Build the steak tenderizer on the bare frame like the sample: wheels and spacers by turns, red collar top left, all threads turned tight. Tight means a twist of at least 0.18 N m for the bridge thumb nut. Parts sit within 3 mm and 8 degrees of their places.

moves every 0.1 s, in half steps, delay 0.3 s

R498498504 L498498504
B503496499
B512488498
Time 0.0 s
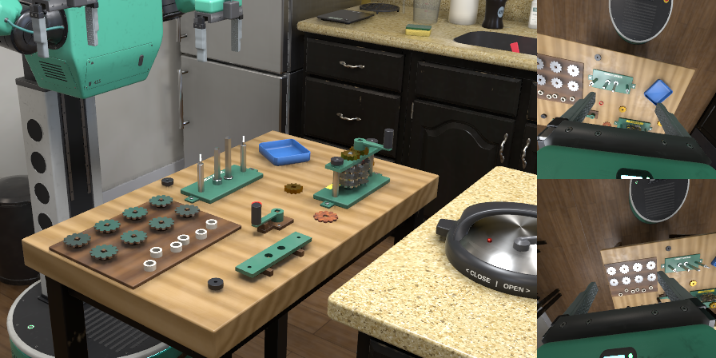C523 R408585599500600501559500581110e315539606 L476602661500600501558499581110e517559743

B524476496
B533467494
B537462493
L497500497 B536462493
B531468495
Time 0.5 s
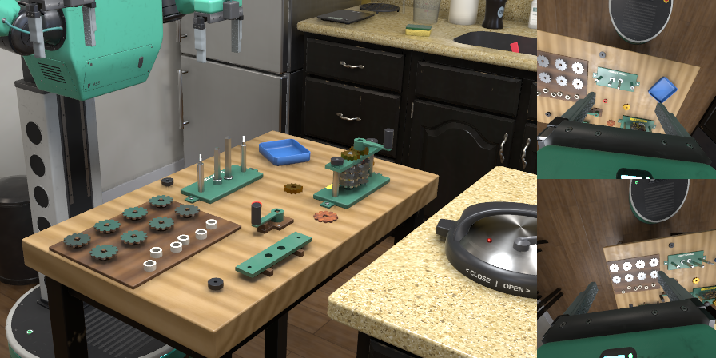C523 R408584591500600500559500581110e316539600 L477602653500600500559500581110e518559736

B522478496
B510490498
hold
hold
hold
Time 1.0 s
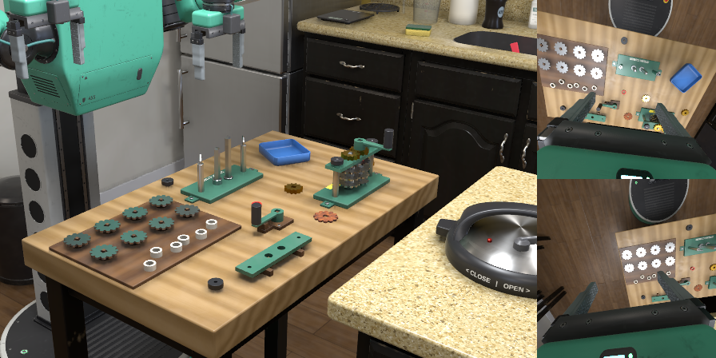C523 R408586566500600501561499579110e316539577 L478603626500600502560499580110e522559709

hold
hold
hold
hold
hold
